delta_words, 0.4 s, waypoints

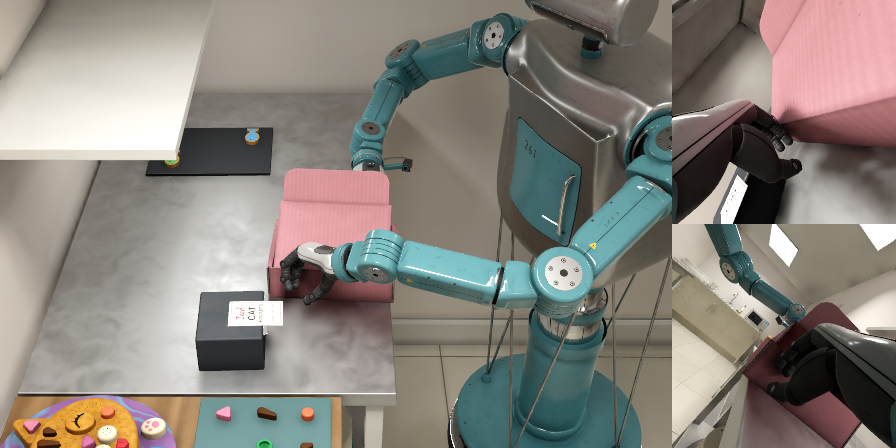R 80 1094 1434, -1 71 -70, -2 -70 -71, 20, tips 15 29 124, 21 64 125, 4 64 125. L -58 1086 1238, -38 93 4, 66 30 -69, 23, tips 15 -27 124, 21 -66 125, 4 -66 125. Base. Camera 2015, 0 60 80, 100 0 0

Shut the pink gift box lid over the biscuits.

R right 15 up 1 near 33 cw 7 open 1t500499500i500500500m500502501 L left 23 away 9 tipnear 9 cw 7 tipleft 1 open 1t500500500i500499500m500500500 B500500500
